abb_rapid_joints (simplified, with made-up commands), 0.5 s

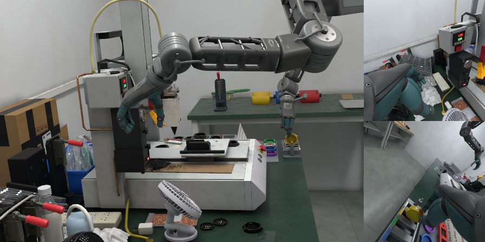R joints 48 52 -118 84 -39 30 42, 249 -238 89, 6 13 -99, -45 89 9, 1, tips 15 35 124, 16 59 126, 7 45 66, -10 41 59. L joints -40 30 63 94 78 -66 -17, 230 690 367, 16 -29 -94, -88 -48 0, 60, tips 15 -9 125, 21 -84 125, 5 -84 125, -13 -85 122. Torso joints 621. Base. Camera -503 1477 629, 60 -77 -24, -80 -60 -7
T_ROB_R: MoveAbsJ [47.8,51.6,-117.5,83.7,-39.1,30.1,42.1], v10, fine, tool0;
T_ROB_R: g_MoveTo 1.5;
T_ROB_R: Set_thumb [15.2,35.2,124.4];
T_ROB_R: Set_index [15.7,58.7,125.7];
T_ROB_R: Set_middle [6.7,44.6,66.0];
T_ROB_R: Set_ring [-10.1,41.3,59.4];
T_ROB_L: MoveAbsJ [-39.8,30.2,63.2,94.3,77.6,-66.4,-17.2], v10, fine, tool0;
T_ROB_L: g_MoveTo 59.6;
T_ROB_L: Set_thumb [14.7,-9.3,124.6];
T_ROB_L: Set_index [21.1,-83.8,125.1];
T_ROB_L: Set_middle [4.5,-83.9,125.1];
T_ROB_L: Set_ring [-12.7,-85.0,121.7];
Set_torso [620.6];
Set_base [0.0,0.0,0.0];

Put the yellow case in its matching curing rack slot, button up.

T_ROB_R: MoveAbsJ [45.8,49.8,-116.4,81.1,-38.2,30.2,40.8], v30, fine, tool0;
T_ROB_R: g_MoveTo 0.0;
T_ROB_R: Set_thumb [15.2,42.4,122.6];
T_ROB_R: Set_index [16.7,51.8,123.6];
T_ROB_R: Set_middle [6.7,44.5,65.8];
T_ROB_R: Set_ring [-10.1,41.3,59.3];
T_ROB_L: g_MoveTo 60.0;
T_ROB_L: Set_thumb [15.0,-9.4,124.6];
T_ROB_L: Set_index [21.1,-84.0,125.1];
T_ROB_L: Set_middle [4.5,-84.1,125.1];
T_ROB_L: Set_ring [-12.8,-85.3,121.7];
Set_base [-0.1,0.1,0.0];
